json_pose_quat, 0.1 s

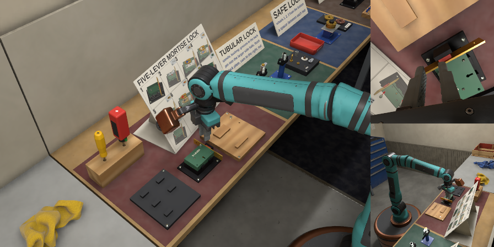R 652 62 88, 0 0 -100, -93 37 0, 20. Base. Camera 143 779 1014, 45 -55 -70, -79 -62 -3
{"arm": {"position": [0.652, 0.062, 0.088], "rotation": [0.000, -0.561, 0.828, -0.001], "gripper": 0.020}, "base": [0.000, 0.000, 0.000]}

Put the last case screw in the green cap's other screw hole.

{"arm": {"position": [0.654, 0.008, 0.088], "rotation": [0.000, -0.579, 0.816, -0.001], "gripper": 0.023}}
